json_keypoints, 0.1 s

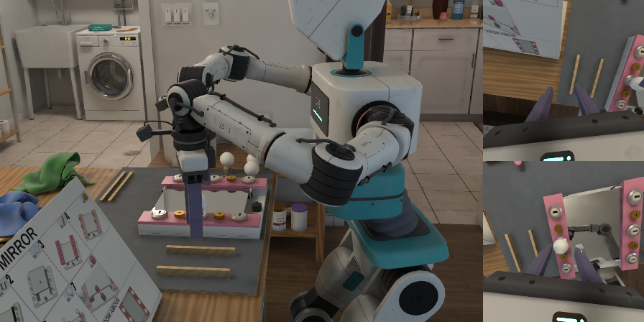R 452 72 136, 1 0 -100, -48 -88 0, 58. L 460 320 155, 1 0 -100, 13 -99 0, 54. Base. Camera 430 1302 651, -6 -94 -35, -100 7 -2
{"right": {"points": [451.5, 71.5, 255.8, 471.1, 105.6, 135.9, 433.6, 37.8, 135.6]}, "left": {"points": [459.8, 320.7, 274.6, 465.2, 283.6, 154.8, 455.7, 356.9, 154.5]}, "base": [0.0, 0.0, 0.000]}

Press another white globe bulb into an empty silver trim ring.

{"right": {"points": [443.7, 33.7, 266.3, 461.9, 68.8, 146.1, 425.1, -2.2, 146.4]}, "left": {"points": [459.6, 320.3, 275.2, 464.8, 283.3, 155.4, 455.2, 356.6, 155.1]}}
